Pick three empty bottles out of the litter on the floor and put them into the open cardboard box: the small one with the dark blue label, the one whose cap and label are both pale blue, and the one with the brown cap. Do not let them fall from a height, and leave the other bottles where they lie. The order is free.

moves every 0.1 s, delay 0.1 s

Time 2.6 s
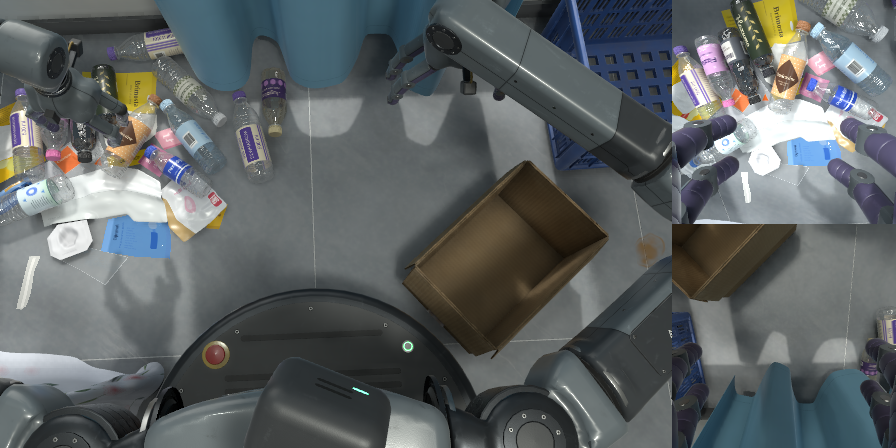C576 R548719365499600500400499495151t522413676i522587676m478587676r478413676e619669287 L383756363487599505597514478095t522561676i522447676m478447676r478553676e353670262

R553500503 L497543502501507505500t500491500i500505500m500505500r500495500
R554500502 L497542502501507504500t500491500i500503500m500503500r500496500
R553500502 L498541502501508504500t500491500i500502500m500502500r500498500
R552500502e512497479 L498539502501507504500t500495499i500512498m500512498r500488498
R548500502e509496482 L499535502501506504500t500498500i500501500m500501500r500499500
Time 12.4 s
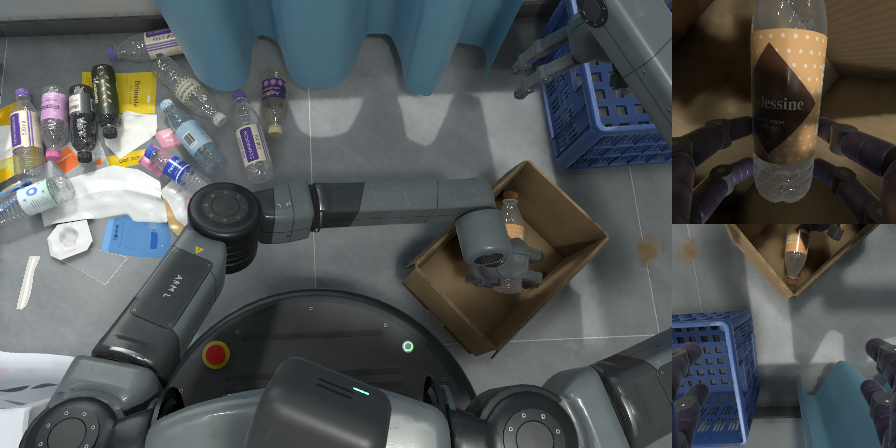C576 R598719368500600500400500495151t522413676i522587676m478587676r478413676e632669266 L588799300541591494591459492053t522536675i522464676m478463675r478536675e459711300

L500523500
L499516500
L499508500
hold
L500500501
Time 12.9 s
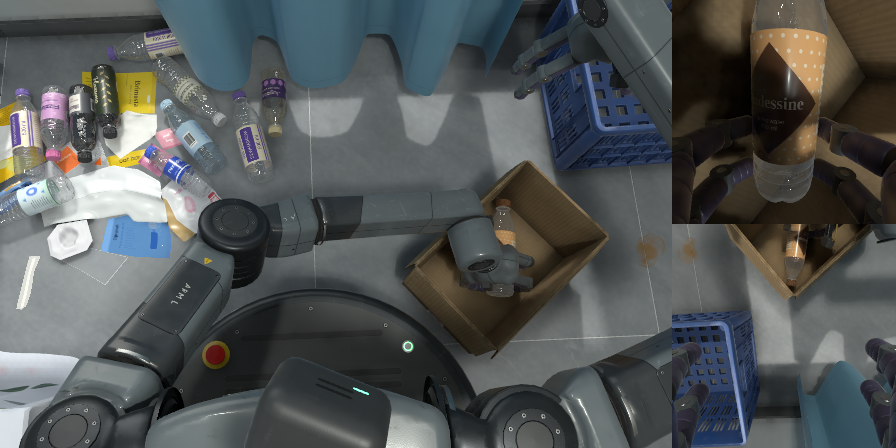C576 R598719368500600500400500495151t522413676i522587676m478587676r478413676e632669266 L588811300541591494591459492053t522536675i522464676m478463675r478536675e461716296

hold
Lt500494498i500508498m500508499r500492498
Lt500498500i500503500m500503500r500497500
Lt500501500i500499500m500499500r500501500
Lt500502500i500498500m500498500r500502500
Lt500503500i500497500m500497500r500503500
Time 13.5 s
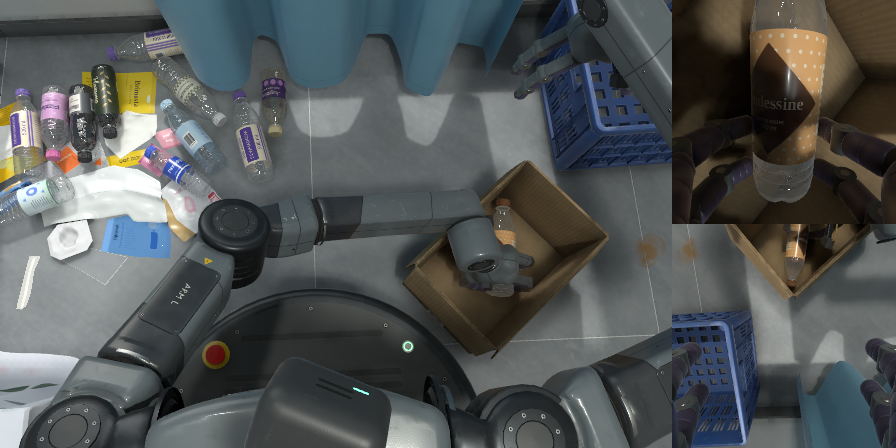C576 R598719368500600500400500495151t522413676i522587676m478587676r478413676e632669266 L588811300541591495591459492055t522537676i522463676m478462676r478537676e461716296

Lt500504500i500496500m500496500r500504500
Lt500507500i500493500m500493500r500507500
Lm500495500
hold
hold
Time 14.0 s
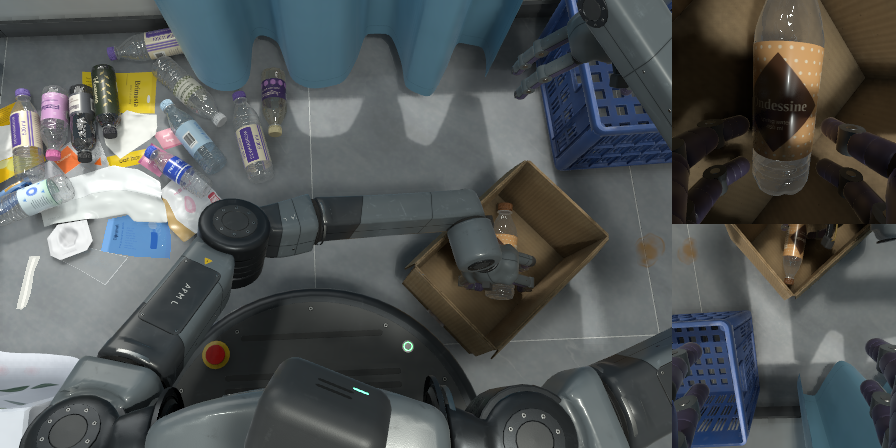C576 R598719368500600500400500495151t522413676i522587676m478587676r478413676e632669266 L588811300541591495591459492069t522544676i522456676m478456676r478544676e461716296

L500497500m500499500
L501485500
L501471500
L500459499
L500451500500501500500
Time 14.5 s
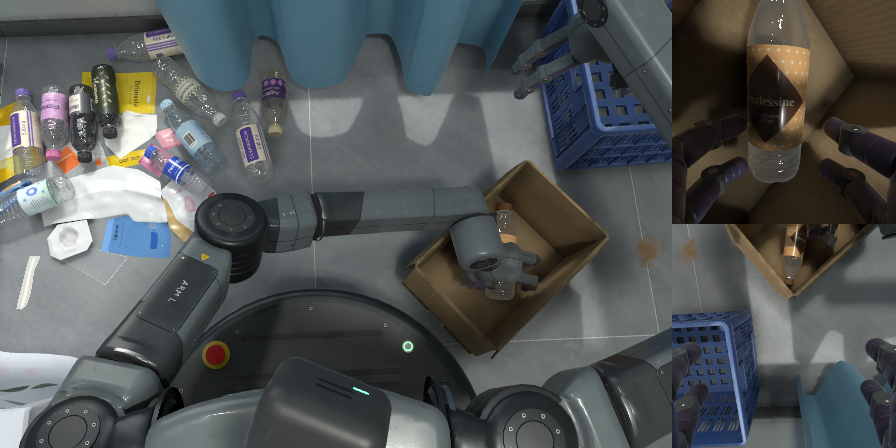C576 R598719368500600500400500495151t522413676i522587676m478587676r478413676e632669266 L588804300541591495591459492072t522546676i522455676m478455676r478545676e460713298

L501446499
L500445500
L500445500
L499445500
L494446501499499501500
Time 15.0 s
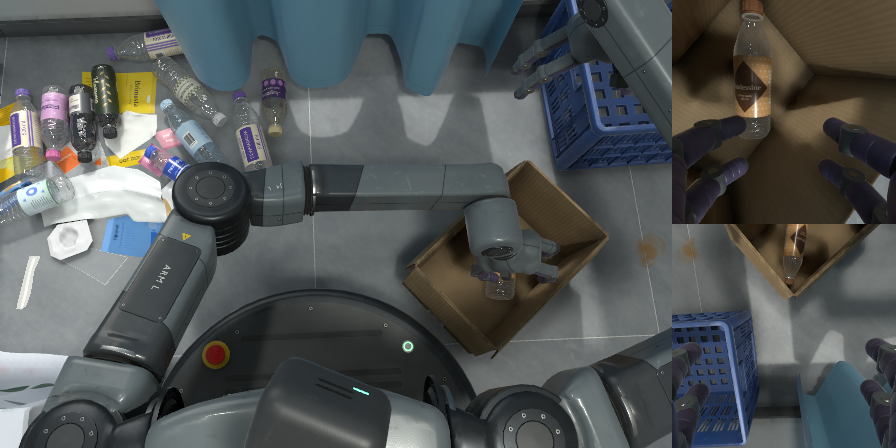C576 R598719368500600500400500495151t522413676i522587676m478587676r478413676e632669266 L588779300541591495591458491072t522546676i522455676m478455676r478545676e456700306

L485451505499497501500
L471462509499495502500
L459475513499494503500
L452488516498493503500
L449496517498492503500
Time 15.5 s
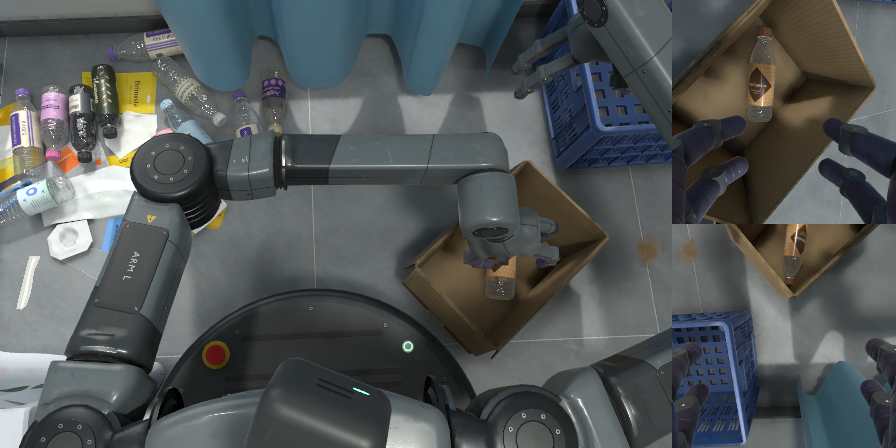C576 R598719368500600500400500495151t522413676i522587676m478587676r478413676e632669266 L576752303540592497592460498072t522546676i522455676m478455676r478545676e444689312

L447500517498491503500
L447501517498491503500
L448501518498492503500
L448501517498492503500
L448503517498491503500
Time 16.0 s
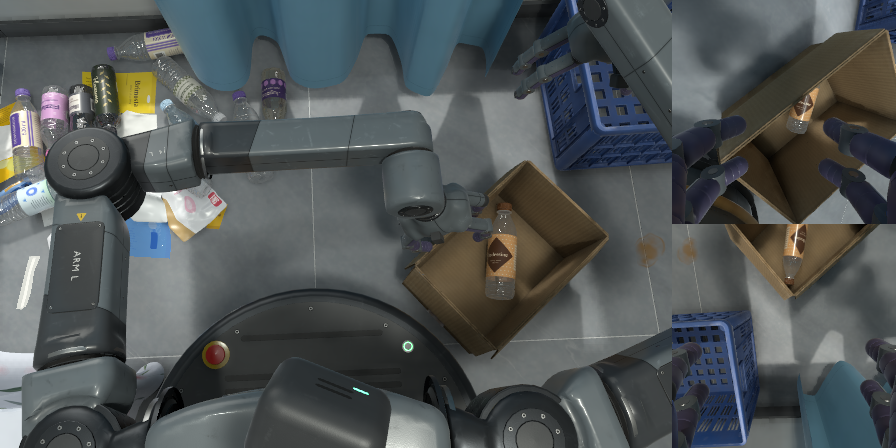C576 R598719368500600500400500495151t522413676i522587676m478587676r478413676e632669266 L548751312536593501592464514072t522546676i522455676m478455676r478545676e418686312

L448505517499491503500
L448507517499492503500
L448508517499492503500
L448510517499491503500
L449511517499491503500
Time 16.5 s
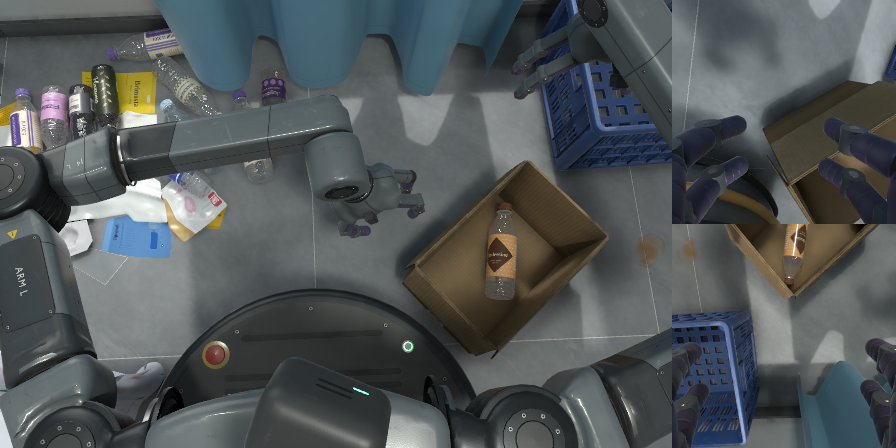C576 R598719368500600500400500495151t522413676i522587676m478587676r478413676e632669266 L522753320532594504590468528072t522546676i522455676m478455676r478545676e393685303

L450513516499491503500
L450514516499491502500
L451516516499491502500
L451518516499491502500
L451519516500492502500
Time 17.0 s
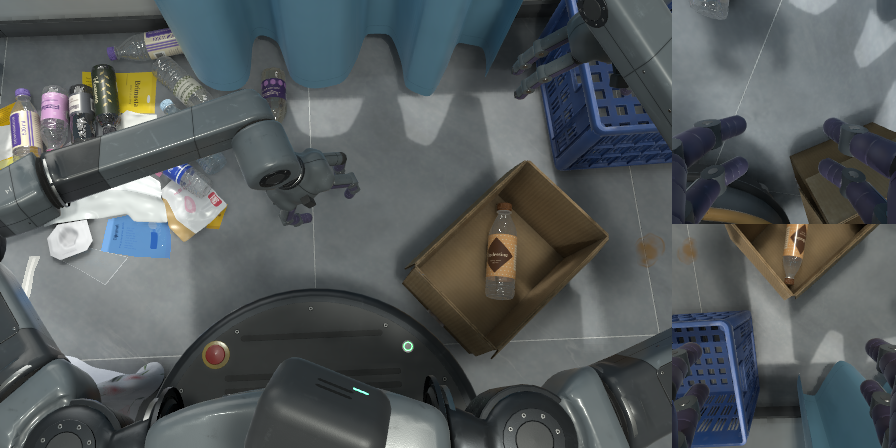C576 R598719368500600500400500495151t522413676i522587676m478587676r478413676e632669266 L491761330527596509585472545072t522546676i522455676m478455676r478545676e374685289

L452519516500492502500
L452519516500491502500
L452519516500491502500e482496477
L452519515500491502500e484496478
L452519516500491502500e485496479
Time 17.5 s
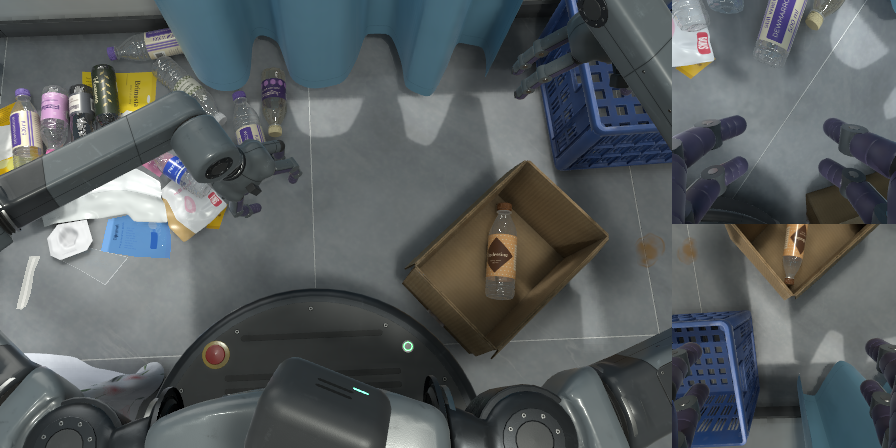C576 R598719368500600500400500495151t522413676i522587676m478587676r478413676e632669266 L464772339523597512577474559072t522546676i522455676m478455676r478545676e362684275

L452520515500491501500
L451519516501491501500
L452519516501491501500
L452519516501491501500
L452518515501491501500
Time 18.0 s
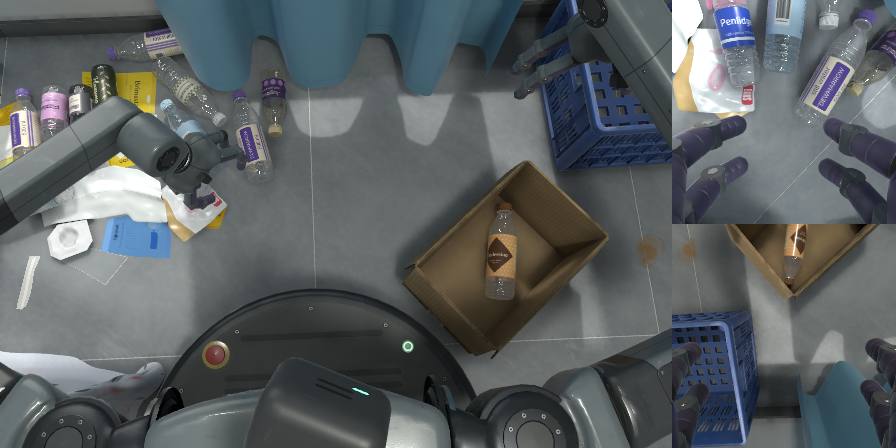C576 R598719368500600500400500495151t522413676i522587676m478587676r478413676e632669266 L440781347519597516567475570072t522546676i522455676m478455676r478545676e355684265

L453518515501492501500
L457517514501492501500
L460516512501493501500
L466513511501494501500
L474511509501495500500
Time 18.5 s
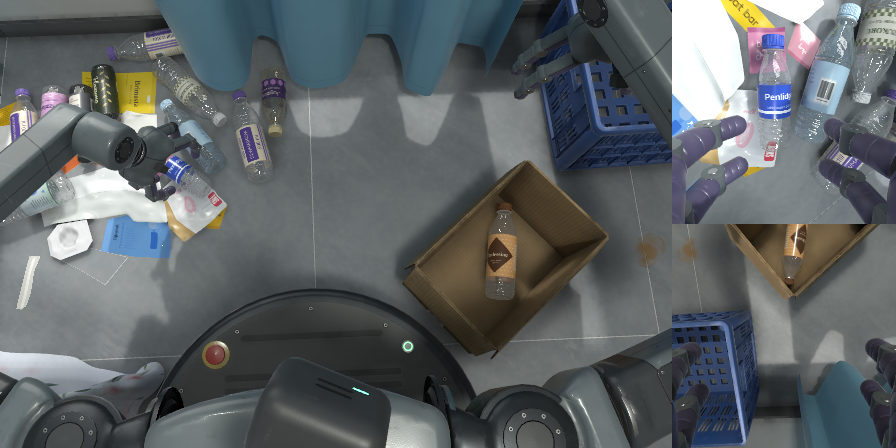C576 R598719368500600500400500495151t522413676i522587676m478587676r478413676e632669266 L412792355514597520555475580072t522546676i522455676m478455676r478545676e353685259

L486506505501497500500
hold
L500499500
hold
L500502500t500496500i500504500m500504500r500496500
